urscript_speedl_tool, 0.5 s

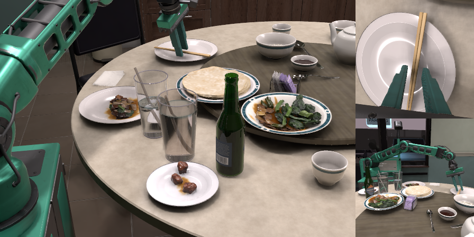R -7 553 1492, 17 94 29, -47 34 -81, 28. Camera 589, -2 49 87, 100 4 0

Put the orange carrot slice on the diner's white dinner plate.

speedl(in_tool([0.001, 0.001, -0.083, 0.00, 0.00, 0.00]), a=5)
rq_move(200)
